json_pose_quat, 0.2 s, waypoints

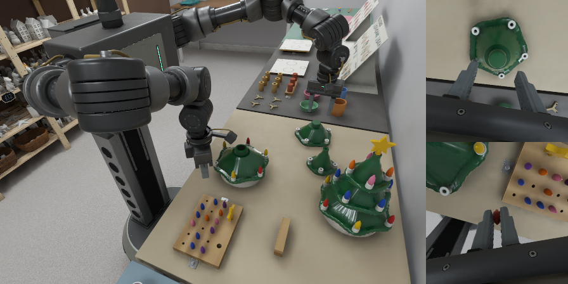R 405 -111 931, 0 0 -100, 63 -78 0, 11. L 632 339 948, 0 0 -100, -100 -2 0, 56. Base. Camera 723 -514 1460, -44 64 -63, 86 51 -8
{"right": {"position": [0.405, -0.111, 0.931], "rotation": [0.001, 0.943, 0.333, 0.000], "gripper": 0.011}, "left": {"position": [0.632, 0.339, 0.948], "rotation": [0.001, -0.714, 0.700, 0.001], "gripper": 0.056}, "base": [0.000, 0.000, 0.000]}

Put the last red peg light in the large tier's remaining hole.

{"right": {"position": [0.390, -0.030, 0.929], "rotation": [0.000, 0.941, 0.337, -0.002], "gripper": 0.009}}
